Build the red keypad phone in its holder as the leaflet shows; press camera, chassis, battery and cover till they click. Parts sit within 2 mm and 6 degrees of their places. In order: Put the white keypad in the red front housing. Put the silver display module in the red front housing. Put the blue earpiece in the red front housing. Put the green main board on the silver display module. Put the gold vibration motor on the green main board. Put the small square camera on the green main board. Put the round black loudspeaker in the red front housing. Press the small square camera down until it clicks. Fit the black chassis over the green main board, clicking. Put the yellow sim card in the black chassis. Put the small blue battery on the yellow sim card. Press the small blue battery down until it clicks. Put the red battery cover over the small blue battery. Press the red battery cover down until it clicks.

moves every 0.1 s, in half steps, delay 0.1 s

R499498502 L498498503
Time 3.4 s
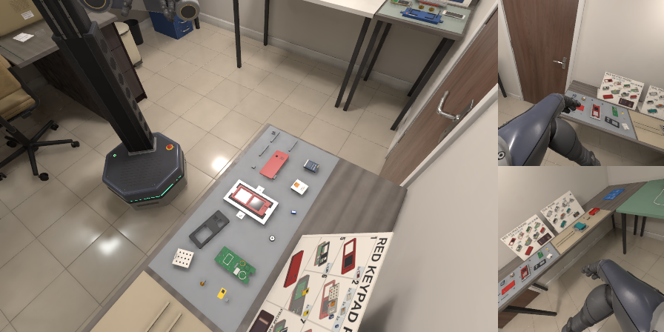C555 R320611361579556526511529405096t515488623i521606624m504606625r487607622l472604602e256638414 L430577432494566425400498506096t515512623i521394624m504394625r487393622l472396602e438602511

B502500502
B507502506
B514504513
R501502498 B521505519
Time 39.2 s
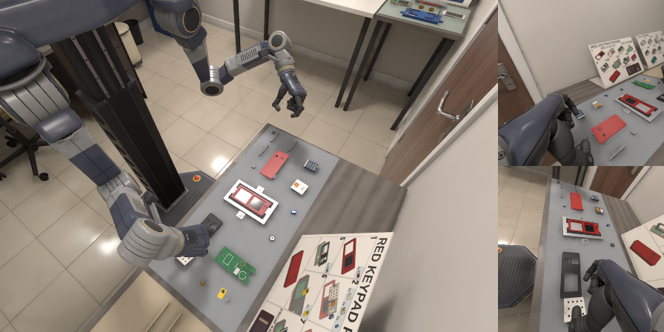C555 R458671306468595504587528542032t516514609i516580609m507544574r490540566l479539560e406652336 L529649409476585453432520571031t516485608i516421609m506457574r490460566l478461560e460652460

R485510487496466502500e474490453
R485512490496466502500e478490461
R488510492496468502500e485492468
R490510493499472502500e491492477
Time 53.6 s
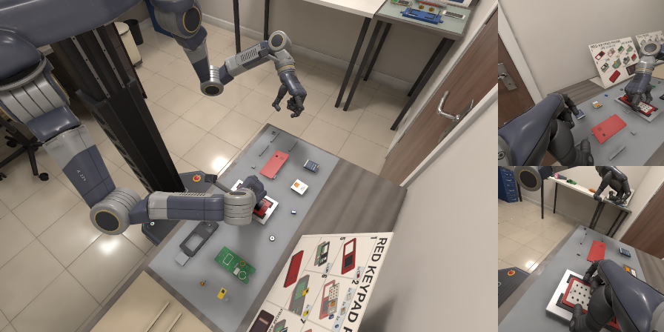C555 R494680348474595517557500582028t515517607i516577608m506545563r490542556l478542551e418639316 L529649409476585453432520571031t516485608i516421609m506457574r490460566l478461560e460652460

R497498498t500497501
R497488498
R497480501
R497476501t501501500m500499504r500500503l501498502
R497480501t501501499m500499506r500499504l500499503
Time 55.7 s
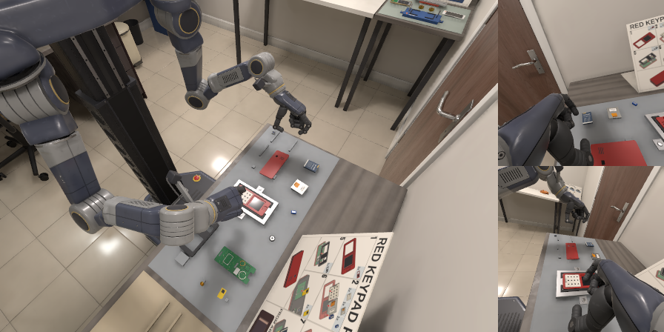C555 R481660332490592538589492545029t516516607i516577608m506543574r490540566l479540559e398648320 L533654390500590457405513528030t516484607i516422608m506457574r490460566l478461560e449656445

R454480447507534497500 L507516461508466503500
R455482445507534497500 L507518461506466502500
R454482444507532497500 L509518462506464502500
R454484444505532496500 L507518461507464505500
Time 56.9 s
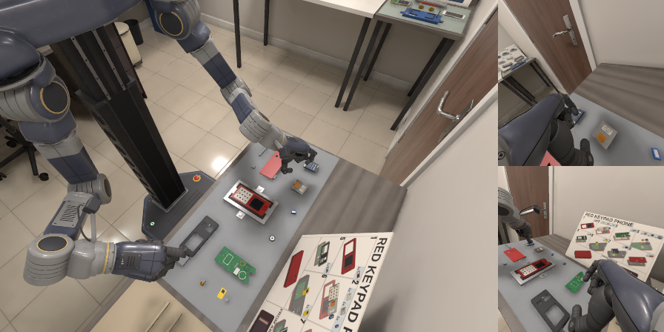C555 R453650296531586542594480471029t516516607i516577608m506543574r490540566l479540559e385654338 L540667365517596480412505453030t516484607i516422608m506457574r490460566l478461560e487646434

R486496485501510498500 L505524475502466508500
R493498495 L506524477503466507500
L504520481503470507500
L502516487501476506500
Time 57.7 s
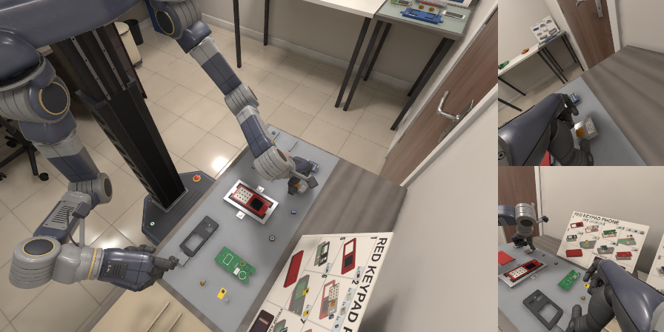C555 R450649292535585540591479463029t516516607i516577608m506543574r490540566l479540559e385655339 L541677356514598489440500420030t516484607i516422608m506457574r490460566l478461560e492637413

L499498502
hold
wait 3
R501498503 L502500504
hold
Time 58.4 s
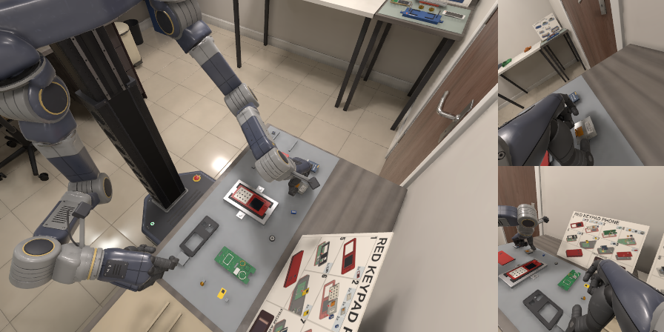C555 R450649292535585540591479463029t516516607i516577608m506543574r490540566l479540559e385654339 L541677356514598490441500419030t516484607i516422608m506457574r490460566l478461560e492637413

R501498503 L501500503
hold
hold
L498510503
L498522503500502500500
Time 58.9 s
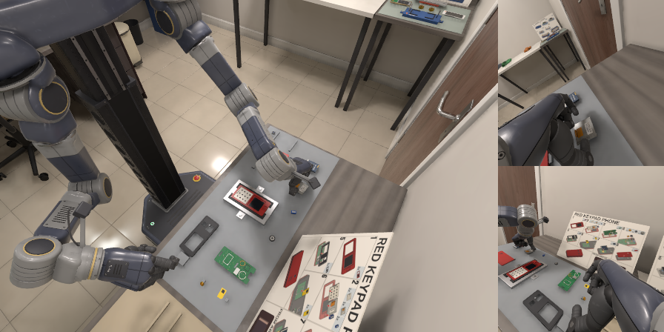C555 R450649292535585540591479463029t516516607i516577608m506543574r490540566l479540559e385654339 L542677357514598490441500419030t516484607i516422608m506457574r490460566l478461560e492637413

L498524503
L499518504e501500506
L499510502
hold
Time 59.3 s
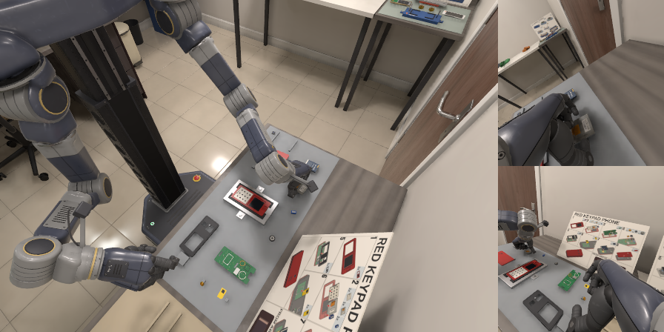C555 R450649292535585540591479463029t516516607i516577608m506543574r490540566l479540559e385654339 L542682357514599490440500420030t516484607i516422608m506457574r490460566l478461560e492637414

L499500502
Lt500497500i500504500
Lt501495499
hold
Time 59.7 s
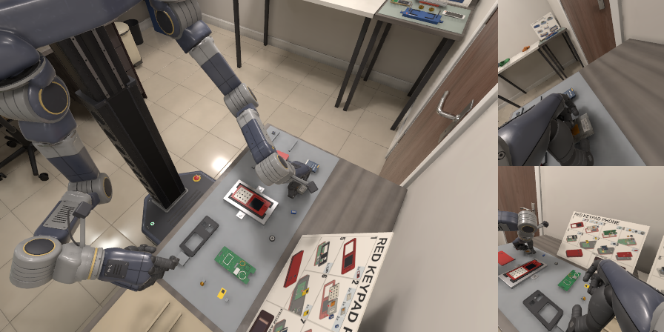C555 R450649292535585540591479463029t516516607i516577608m506543574r490540566l479540559e385654339 L542682357514598490440500420029t516484607i516422608m506457574r490460566l478461560e492637414

Lt501496500i501505500
Lt500497500i501505500
Lt500499500i501505500
Lt499500500i500502499
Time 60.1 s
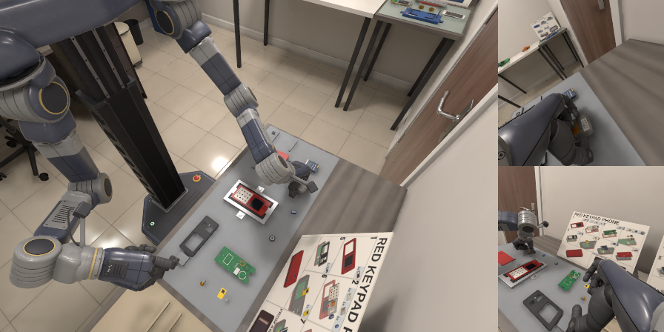C555 R450649292535585540591479463029t516516607i516577608m506543574r490540566l479540559e385654339 L542682357514598490440500420022t517480607i517427608m506457574r490460566l478461560e492637414

Lt500497499i500504498m500500498r500500498l501500498
L499496502t500494498i500505497m500500497r500500497
L496484502i501505498m500500497l501500497
L491468499498500499500t500493498i501507498m500500497r500500497l501500497
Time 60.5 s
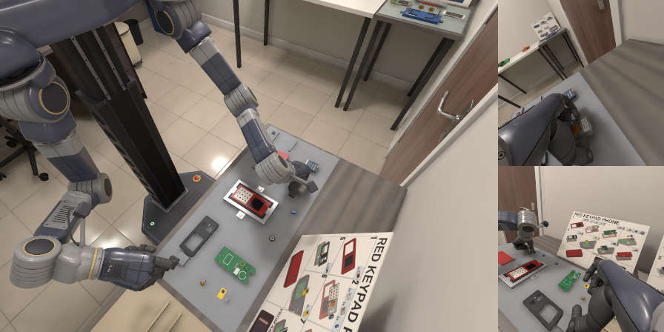C555 R450649292535585540591479463029t516516607i516577608m506543574r490540566l479540559e385654339 L541682357514599490440500420022t517480607i517428608m506456572r490460564l479461558e492637414

L470458487498500496500i501508498m500500497r500500497
L448456477499498494500m500500497l500500498
L445470477m500500497r500500497l500500498
L455484481499498497500
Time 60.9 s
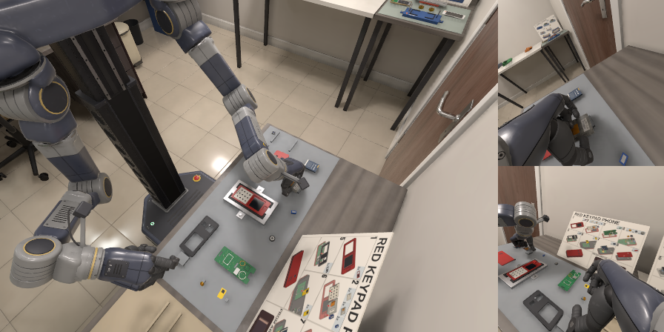C555 R450649292535585540591479463029t516516607i516577608m506543574r490540566l479540559e385654339 L534673353516598489441501419022t517480607i517428608m506456568r490460561l479461555e491637412

L459492482t501493498m500500497r500499497l500499498
L459490479499500497500e469508474
L451492476499498497500m500500497l500499498e430522464
L430502471498496496500m500499498r499499498e401526457
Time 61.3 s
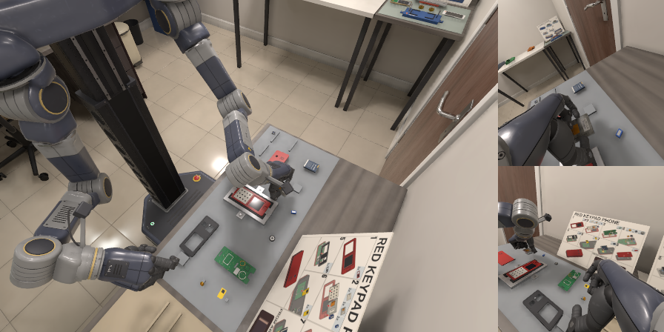C555 R450649292535585540591479463029t516516607i516577608m506543574r490540566l479540559e385654339 L525671348519598488441501419022t517480607i517428608m506456565r490459558l479460553e486638407

L421510467499498494500e406518460
L430518471502498494500e437508471
L449526479501498496500t500493498m500499499r500498499l500499499
L472528488498498496500
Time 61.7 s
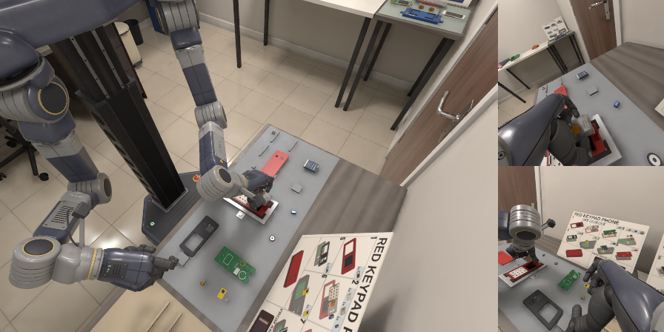C555 R450649292535585540591479463029t516516607i516577608m506543574r490540566l479540559e385654339 L509674342522597489443504418023t517480607i517428608m506455563r490458556l478460552e468642400

L488524497
L494512501
hold
hold
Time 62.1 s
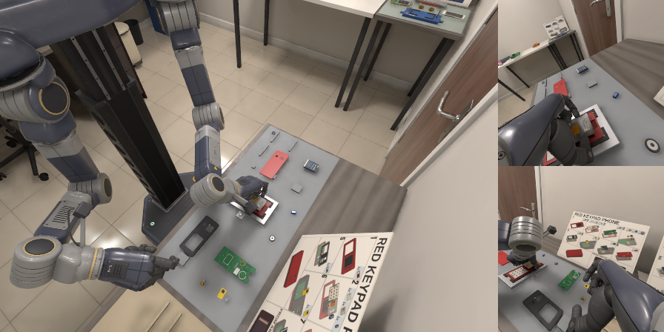C555 R450649292535585540591479464029t516516607i516577608m506543574r490540566l479540559e385654339 L506678340524596488444504417023t517480607i517428608m506455563r490457556l478459551e466643399

hold
L499502502500498500500
L498506503498496499500
L496504502
L496500502
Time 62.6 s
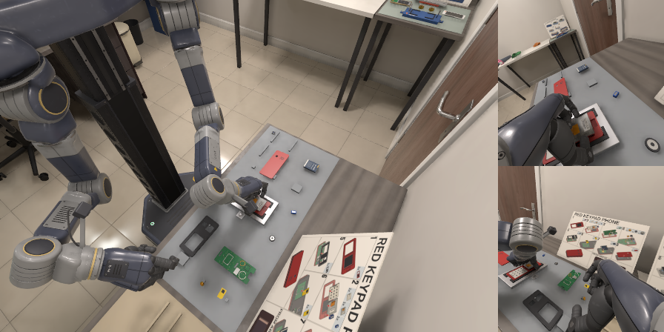C555 R450649292535585540591479463029t516516607i516577608m506543574r490540566l479540559e385654339 L506679340524596488445504417023t517480607i517428608m506455562r490457556l478459551e465642399

L494500501501500503500
L494500501501500506500
L496500502502500511500
L499500502501500516500
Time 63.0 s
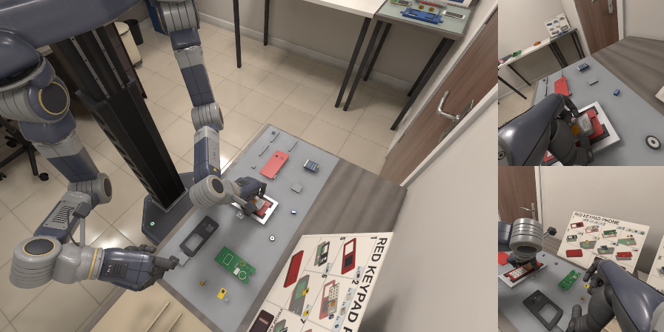C555 R450649292535585540591479463029t516516607i516577608m506543574r490540566l479540559e385654339 L505680340522597489445503416023t517480607i516428608m506455562r490457556l478459551e465642399

L502500501500500510500
hold
L501500503
hold
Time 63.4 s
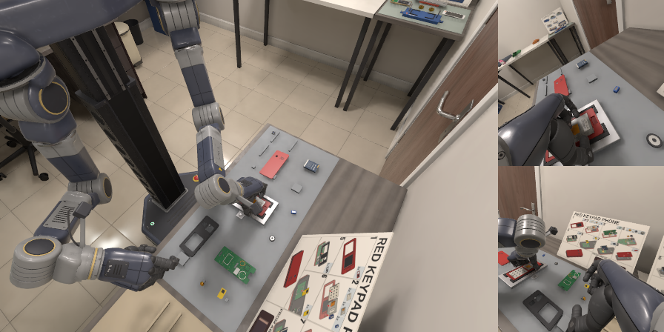C555 R450649292535585540591479463029t516516607i516577608m506543574r490540566l479540559e385654339 L505680340515598490445500416023t517479607i516428608m506455562r490457556l478459551e466641398

hold
L501496503
L501492503501500503500
L499492502500502510500
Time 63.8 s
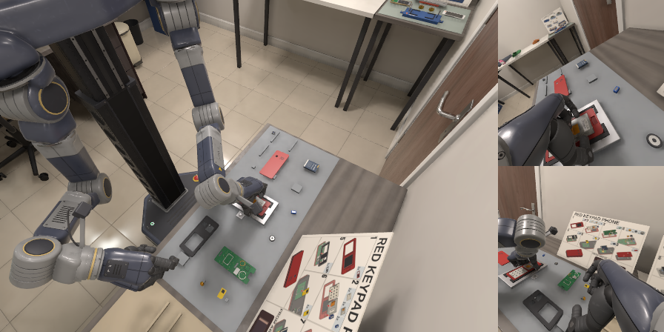C555 R450649292535585540591479463029t516516607i516577608m506543574r490540566l479540559e385654339 L505680340515598490445500416023t517480607i516428608m506455562r490457556l478459551e466641398

L496494502501502516500
L496498502501500513500
L499504502
hold
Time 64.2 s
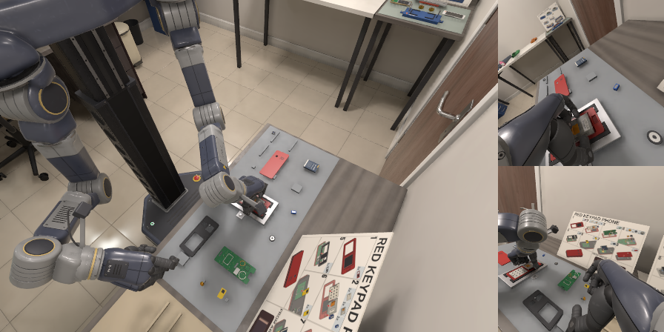C555 R450649292535585540591479463029t516516607i516577608m506543574r490540566l479540559e385654339 L504679340507599491445496417023t517480607i516428608m506455562r490457556l478459551e467640396

L503500502
L507500505498500496500
L507500505498500492500
L502500504499500487500
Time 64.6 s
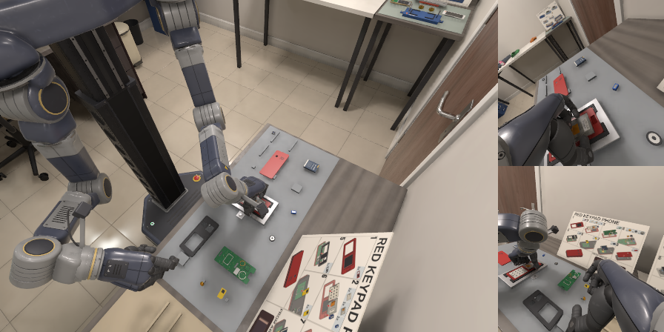C555 R450649292535585540591479463029t516516607i516577608m506543574r490540566l479540559e385654339 L505680340507599490445496417023t517480607i516428608m506455562r490457556l478459551e467640397

L499500502497500486500
L496500502500500490500
L496500502
hold
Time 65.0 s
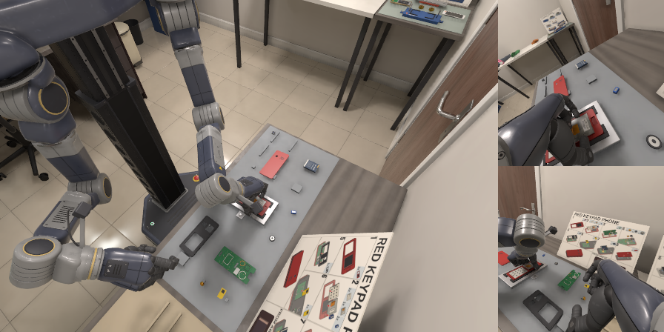C555 R450649292535585540591479463029t516516607i516577608m506543574r490540566l479540559e385654339 L506680340515598489445499417023t517480607i516428608m506455562r490457556l478459551e466642398

L499500502
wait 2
Lt500495498i501506498
Lt500498499i500502499
Lt500501500i500499500
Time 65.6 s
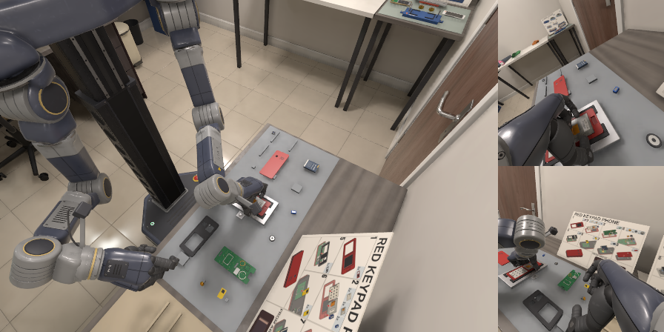C555 R450649292535585540591479463029t516516607i516577608m506543574r490540566l479540559e385654339 L505680340516598490445500417023t517480607i516428608m506455562r490457556l478459551e466642398

Lt500503500i500498500
Lt499504500i499497500
Lt500502500
Li500497500
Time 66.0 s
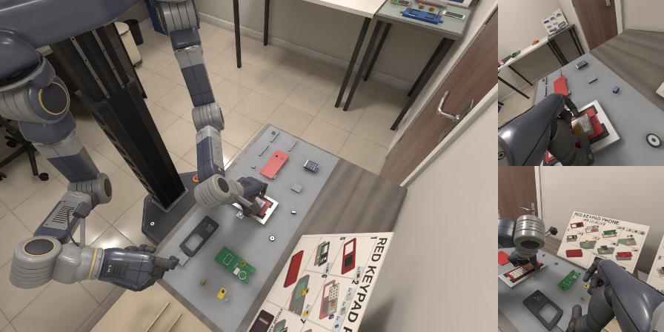C555 R450649292535585540591479463029t516516607i516577608m506543574r490540566l479540559e385654339 L505680340516598490445500417027t517483607i516426608m506455562r490457556l478459551e466642398

L501490503i500498500
L501482503
L499476502m500501504r500502504l500500502e491498496
L498476503t499500500m500502507r500501504l500501503e480500494
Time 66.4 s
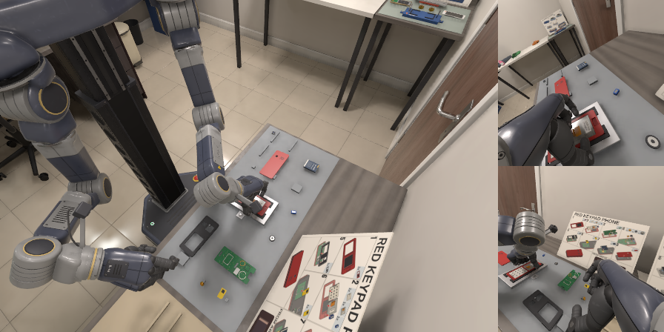C555 R450649292535585540591479463029t516516607i516577608m506543574r490540566l479540559e385654339 L505677340516598490445500417028t517482607i516423608m506455563r490457556l478459551e466641398

Li500501500m500501508r500502507l501502506e485500494
L501496503m500501507r500500504l500501503
Li500501499m500500505r500500504
Lr500500502l500500502
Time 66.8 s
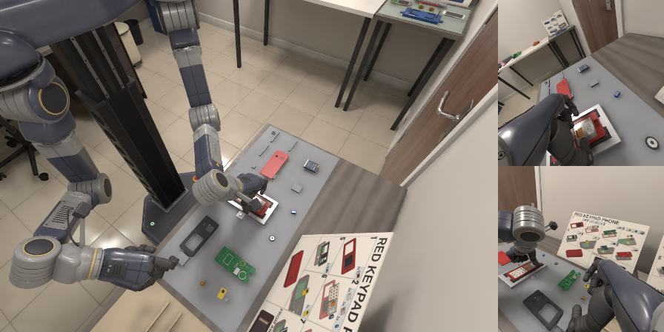C555 R450649292535585540591479463029t516516607i516577608m506543574r490540566l479540559e385655339 L505675340516598490445500417027t516482607i516424608m506457572r490459562l478460556e463641396

L499496502498502499500r500500502
L499486504498506499500m500500501e492502504
L500476510499510497500r500501501l500500502e485506507
L503474517501520496500r500501501e491516520
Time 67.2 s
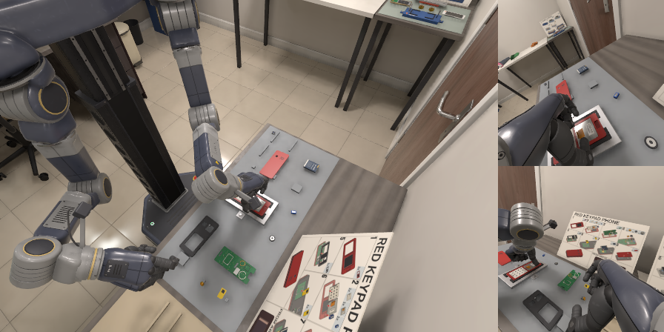C555 R450649292535585540591479464029t516516607i516577608m506543574r490540566l479540559e385654339 L505673340516598488442500419027t516482607i516424607m506457574r490459565l478460558e462642397

R504500505t500503500i500496500 L506474523499528494500l501500501
R521500515496500502500t501511499i501488500 L508474530497532493500r500500501l501500501
R542502527492498504500t501512499 L510474536498536492500
R564504537490496508500i500495500 L512474540498536492500
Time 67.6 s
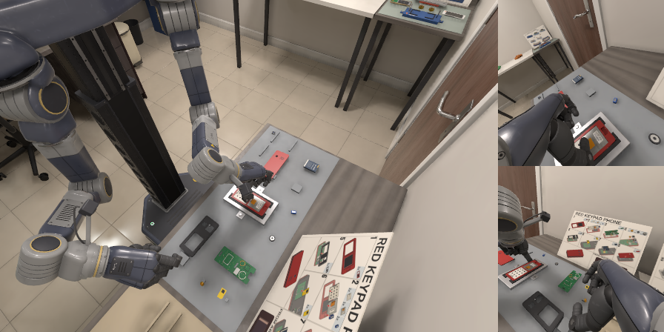C555 R454650294534586539591480464020t516522607i517570608m506543574r490540566l479540559e385655339 L507667345518597484426502433027t516482607i516424607m506457574r490460566l479460559e461647405

R582508544488494511500t500499500i500499499 L512476542497534493500
R591512548486494510500t500497499i501498498m500500499r500500499l500500499 L513478545497534493500
R594514550486494510500t500499500i500498500m500500501r501500500l500499501e511492469 L515480549496536492500
R593516552486492510500t500502500e517490458 L515482549496536492500
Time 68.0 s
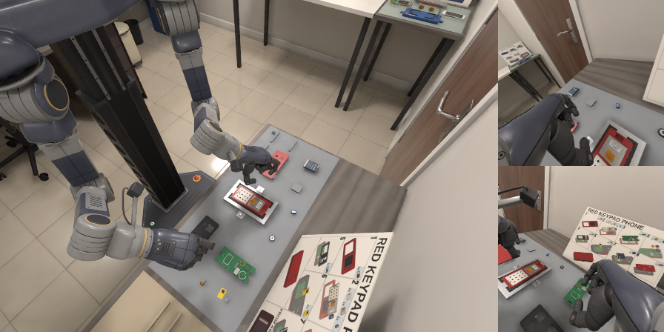C555 R472653303525591532594484470015t517524606i518566607m506543574r490540566l479540559e387654337 L510662354517596477410505456027t516482607i516424607m506457574r490459566l479460560e459652419

R593518552484492509500t501504501m500500501r500500501 L514482551495534494500
R594520550484494509500t500501500i500498500 L515482552495534494500
R594522550485494507500t501503499i501496499m500500498r499500498l500501498 L517484553495536494500
R593526549485494507500t500500499i500499499m500501500r500500499l500501500 L518484556495536494500
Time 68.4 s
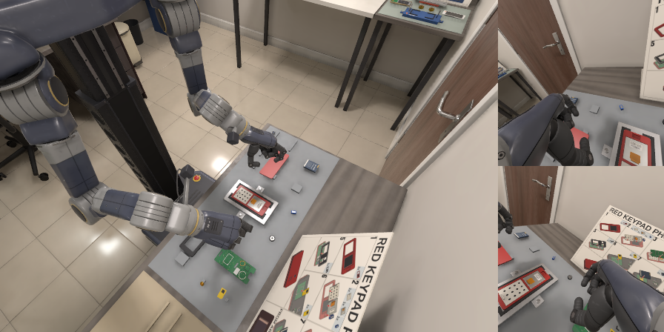C555 R493657313516596523597489477011t517527606i518565608m506543575r490540566l479539560e394651327 L514658365514594469402509482027t516482607i516424607m506457574r490459566l479460560e453656434

R591528551483494508500t500501500i500501500r500499500 L518484556493534495500
R591530548483494508500r500500501 L518486556493534495500
R591534548483494508500 L518486556493536495500
R588538545483494508500 L518486556493536495500
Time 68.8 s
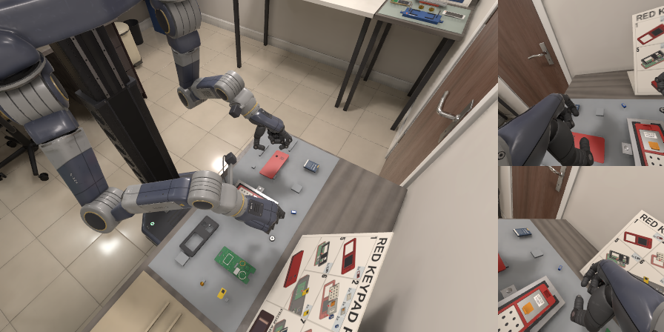C555 R513664323508599512598494484010t517529606i518565608m507544574r490540566l478540560e408645319 L518655377507592461401511508027t516482607i516424607m506457574r490459566l479460560e443655445

R582540544483492508500e580460497 L518488556493534495500
R569540537484494506500e570462504 L518490556492536497500
R555538530485494504500 L518490556493536500500
R537536520487494505500 L517488553491536499500
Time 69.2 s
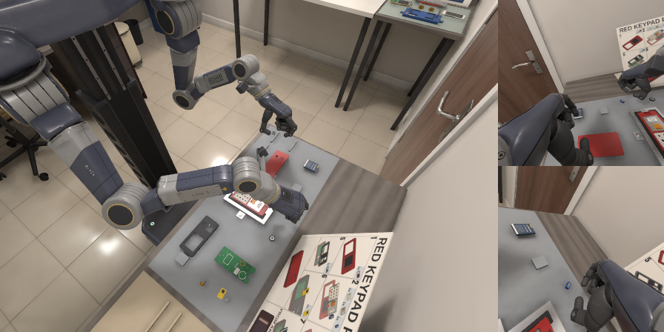C555 R530673332502600499599498490010t517529606i518565608m507544574r490540566l478540560e426637318 L522653389498590456407515533027t516482607i516424607m506457574r490459566l479460560e438655444

R524530511488496504500 L517490553492536497500
R511518505 L517490553494536498500
L517492550493536500500
L514492543494530501500
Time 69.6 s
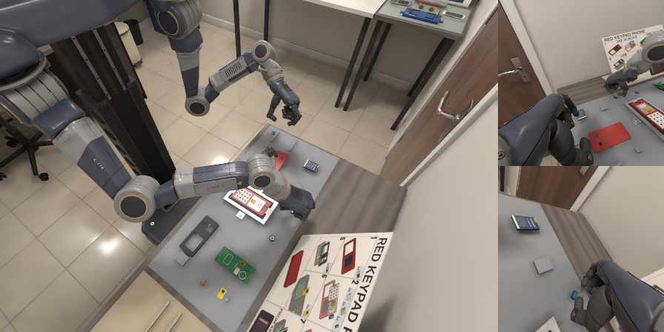C555 R535678334499600493600500493010t517529606i518565608m507544574r490540566l478540560e433633321 L526650401487587452419518556027t516482607i516424607m506457574r490459566l479460560e449656436

L511494537494526501500
L508496530497520501500
L505496521497514501500
L502498511499508502500
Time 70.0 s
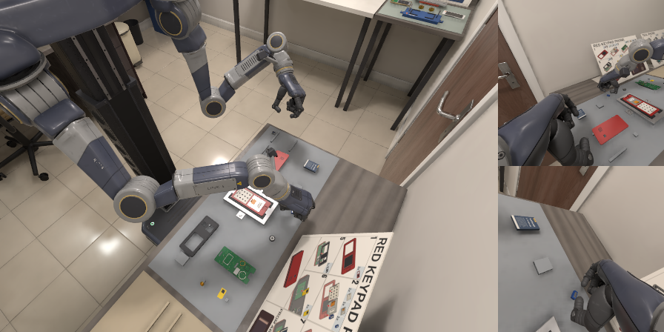C555 R535678334499600493600500493010t517529606i518565608m507544574r490540566l478540560e432633321 L529649408478585452430520569027t516482607i516424607m506457574r490459566l479460560e463654432

hold
hold
hold
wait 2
R497498498 L495498497
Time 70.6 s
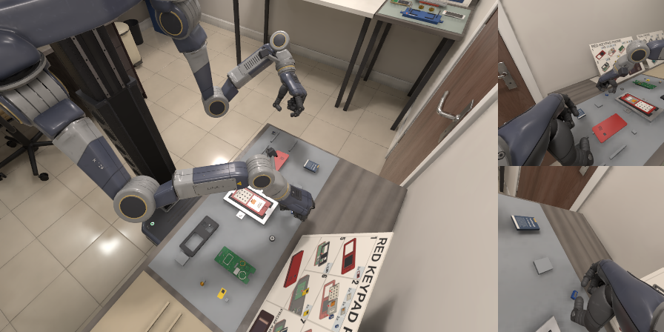C555 R535678334499600493600500493010t517529606i518565608m507544574r490540566l478540560e432633321 L529649409476585452432520570027t516482607i516424607m506457574r490459566l479460560e466654432

hold
hold
hold
R497510501500502500500
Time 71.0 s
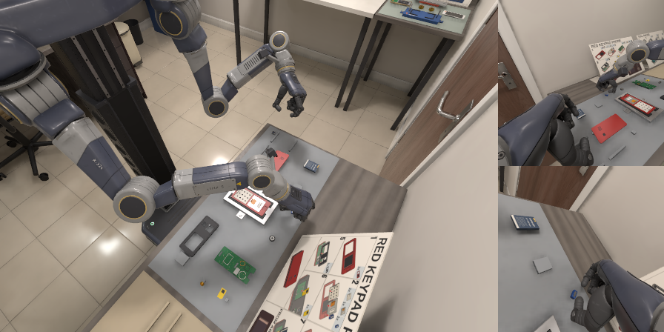C555 R535678334499600493600500493010t517529606i518565608m507544574r490540566l478540560e432633321 L529649409476585452432520570027t516482607i516424607m506457574r490459566l479460560e465654432

R496520499500504500500
R496522499
R498518499
hold
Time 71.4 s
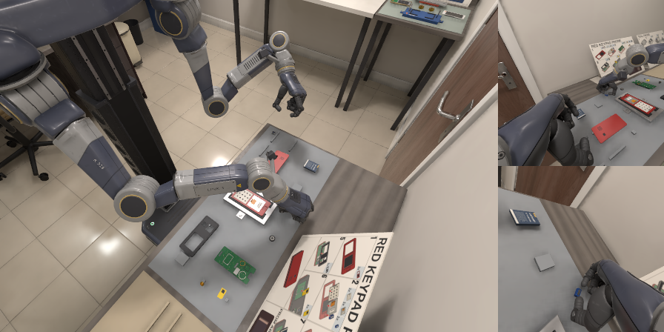C555 R534682334499600493600500491010t517529606i518565608m507544574r490540566l478540560e432634322 L529649409476585452432520570027t516482607i516424607m506457574r490459566l479460560e465654432

hold
Rt500504500i500496500
Rt500505500i500495500
hold
Ri500495500
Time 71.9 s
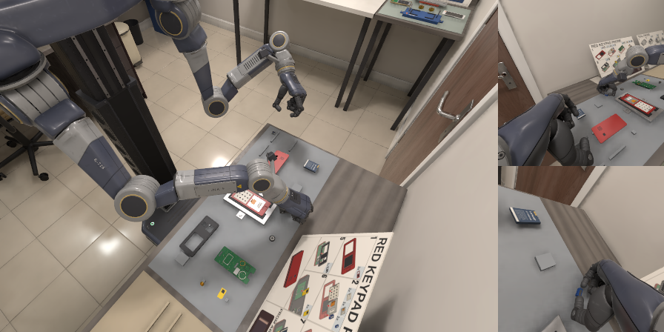C555 R534683333499600493600500491006t517531606i518562608m507544574r490540566l478540560e432634322 L529649409476585452432520570027t516482607i516424607m506457574r490459566l479460560e465654432

Rt500502500i500495500
R497500501t500498499i500499499
Rt501501498i501497498m500500498r500500498l501500498
Rt501504497i501495496m500500497r500500497
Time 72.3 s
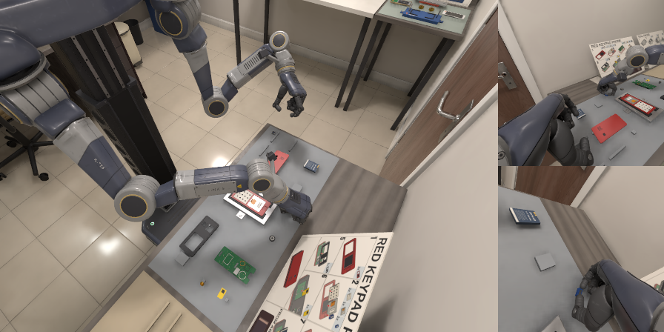C555 R535683334499600493600500491004t517532607i518559609m507544574r490540566l478540560e432634322 L529649409476585452432520570027t516482607i516424607m506457574r490459566l479460560e465654432

R498496499l501500497
R497488501500498500500t500506498i501494498m500500497r500500497
R496476499500494500500m500500497r500500497l501500498
R493472500498484499500m500500497l500500498
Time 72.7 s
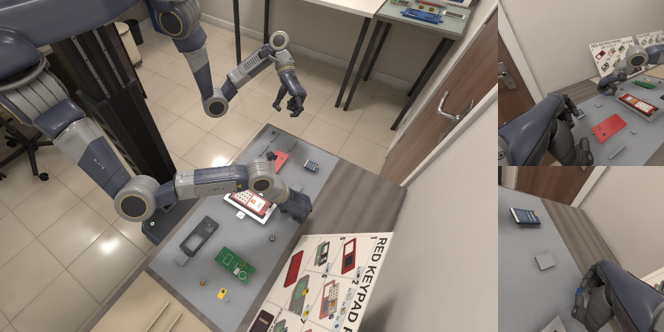C555 R534682334499600493600500492004t518533606i518559608m507544571r490540563l479540557e432634322 L529649409476585452432520570027t516482607i516424607m506457574r490459566l479460560e465654432

R489472502497476498500i501494497m500500497r500500497l500500498
R482472502495470497500
R476474503495466497500m500500497r500501497l500501498
R472476502497464498500
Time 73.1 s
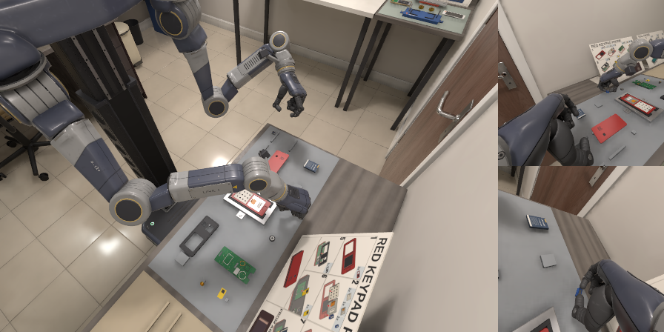C555 R532676334502600490600499508004t517533607i518559608m507544568r490540560l479540555e429634319 L529649409476585452432520570027t516482607i516424607m506457574r490459566l479460560e465654432

R467480502497464498500m500500497r500501498l500501498
R464484502498464496500e474502477
R463488504498464496500m500501498r500501498l500501498
R463492504498464496500
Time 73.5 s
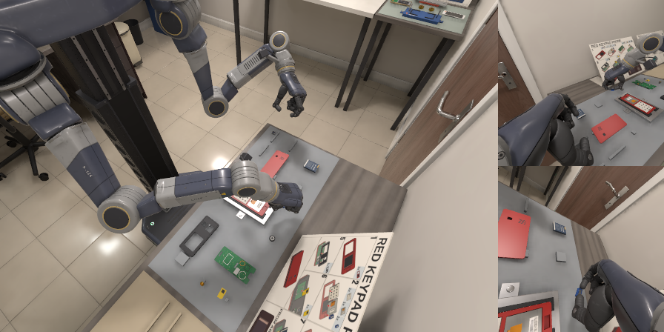C555 R526672335508599489593497535004t517533607i518559608m507544564r490541557l478541553e424635315 L529649409476585452432520570027t516482607i516424607m506457574r490459566l479460560e465654432

R463498504498464496500
R464502502498464496500m500500499r499502499
R466504503498464496500
R469508503498466496500
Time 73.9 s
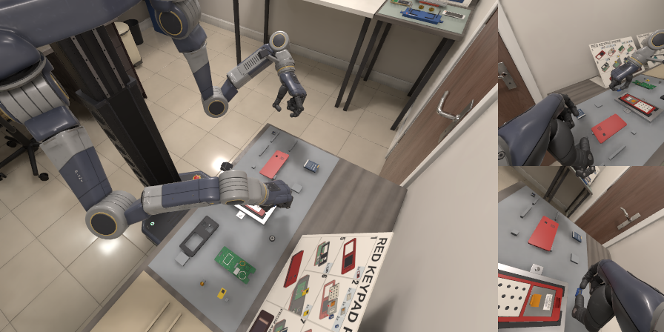C555 R519672335514598490580495560004t517533607i518559608m507545563r490542556l478542551e417637312 L529649409476585452432520570027t516482607i516424607m506457574r490459566l479460560e465654432

R473512501498468496500
R478514500499472497500
R486516500499476497500
R492516502499484497500
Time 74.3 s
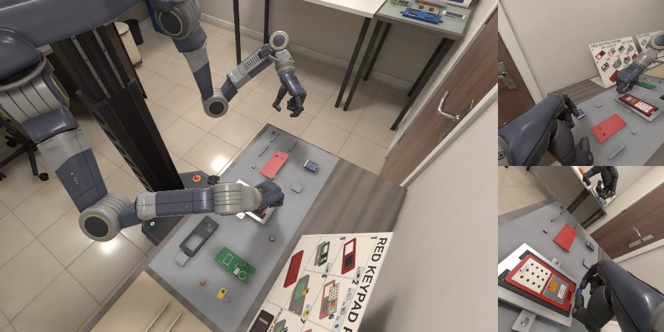C555 R513674336519598492563494578004t517533607i518559608m507545563r490543555l478542551e414638311 L529649409476585452432520570027t516482607i516424607m506457574r490459566l479460560e465654432

R494516501501490498500
R496510499
hold
hold
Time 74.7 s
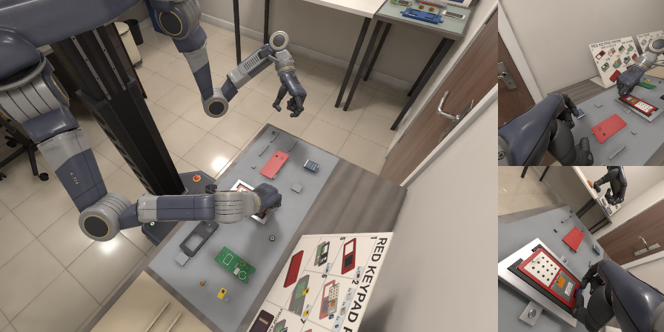C555 R512677336521598494556493583004t517533607i518559608m507545563r490543555l478542551e414639312 L529649409476585452432520570027t516482607i516424607m506457574r490459566l479460560e465654432

hold
R500498500504502508500t501508495i501492495
R503500499509504516500t501509495i502491495
R503504499507504512500t501510495i502490495
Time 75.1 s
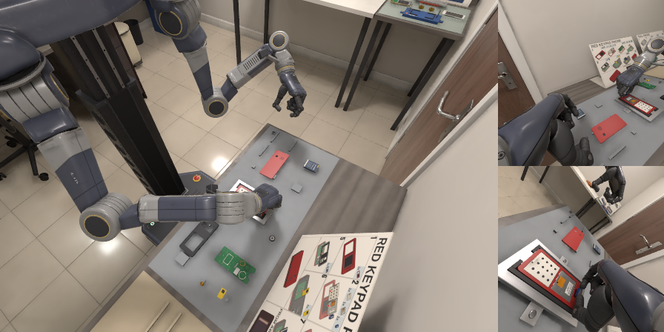C555 R512677336517598497557493582004t518533607i518559608m507545563r490543555l478542551e415638311 L529649409476585452432520570027t516482607i516424607m506457574r490459566l479460560e465654432

R498506499
R494502501
R493502500
R494502498499500504500
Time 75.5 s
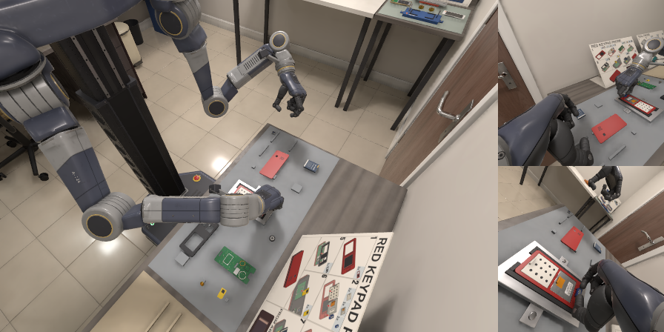C555 R512678336514599498558493581004t518533607i518559608m507545563r490543555l478542551e417637311 L529649409476585452432520570027t516482607i516424607m506457574r490459566l479460560e465654432

R496502499500500510500
R498502499502500518500
R500504500503500524500
R502504501501500516500
